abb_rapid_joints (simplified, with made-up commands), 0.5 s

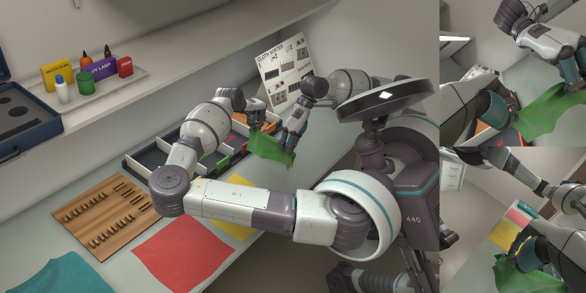R joints 104 67 -61 135 111 -62 -29, 485 -116 142, 0 13 -99, -3 99 13, 0, tips 25 56 152, 30 76 153, 5 62 155. L joints 123 36 -82 109 104 -51 -18, 649 -104 166, 3 -18 -98, -3 98 -18, 0, tips 22 -51 152, 30 -67 155, 6 -62 153. Torso joints 310. Base. Camera -143 965 1131, 53 -57 -63, -72 -69 2
T_ROB_R: MoveAbsJ [103.7,66.9,-61.4,134.9,110.6,-61.9,-29.0], v10, fine, tool0;
T_ROB_R: g_MoveTo 0.0;
T_ROB_R: Set_thumb [25.2,55.8,152.4];
T_ROB_R: Set_index [29.7,76.2,153.2];
T_ROB_R: Set_middle [4.8,61.6,155.1];
T_ROB_L: MoveAbsJ [123.3,35.6,-82.4,109.3,103.8,-50.6,-18.5], v10, fine, tool0;
T_ROB_L: g_MoveTo 0.0;
T_ROB_L: Set_thumb [21.7,-51.0,152.3];
T_ROB_L: Set_index [30.2,-67.0,154.5];
T_ROB_L: Set_middle [6.2,-62.4,153.3];
Set_torso [310.1];
Set_base [0.0,0.0,0.0];

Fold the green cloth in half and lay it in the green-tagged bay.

T_ROB_R: MoveAbsJ [103.0,73.2,-62.5,139.0,109.0,-65.7,-29.9], v150, fine, tool0;
T_ROB_R: Set_thumb [24.6,77.6,142.7];
T_ROB_R: Set_index [29.7,65.0,149.4];
T_ROB_R: Set_middle [7.0,52.4,150.0];
T_ROB_L: MoveAbsJ [126.7,28.8,-87.0,110.1,98.1,-52.3,-8.0], v150, fine, tool0;
T_ROB_L: Set_thumb [24.8,-72.5,143.5];
T_ROB_L: Set_index [28.7,-50.6,147.3];
T_ROB_L: Set_middle [6.1,-57.1,150.6];
Set_base [-0.1,0.0,0.0];
